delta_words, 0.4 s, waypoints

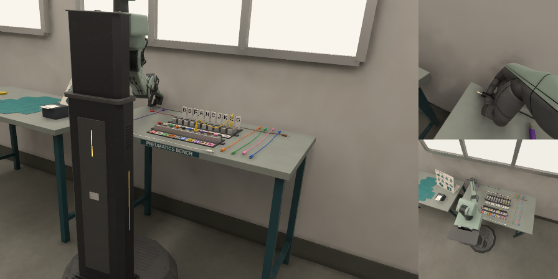R -370 538 2338, -21 97 11, 45 0 89, 0, tips 22 42 127, 25 66 130, 8 52 83, -13 49 74. Base. Camera 1400, 2 31 95, 100 -7 0

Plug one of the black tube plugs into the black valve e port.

R right 5 up 39 near 13 tipaway 0t503517493i503485492m500500495r500501497 B500500500
